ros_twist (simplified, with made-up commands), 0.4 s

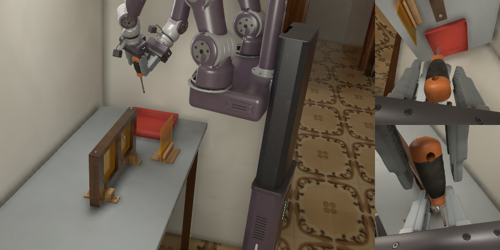R 411 -48 369, 32 64 -70, 95 -24 21, 27. L 411 -17 399, 6 -47 -88, 95 -25 20, 53. Base. Camera -326 1354 928, 32 -84 -44, -92 -39 8

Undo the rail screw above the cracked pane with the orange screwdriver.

right_twist: {linear: {x: 0.000, y: 0.000, z: 0.000}, angular: {x: 0.00, y: 0.00, z: 0.00}}
right_gripper: {position: 0.018}
left_twist: {linear: {x: 0.001, y: -0.003, z: -0.004}, angular: {x: 0.00, y: 0.00, z: 0.00}}
left_gripper: {position: 0.053}
cmd_vel: {linear: {x: 0.000, y: 0.000}, angular: {z: 0.000}}
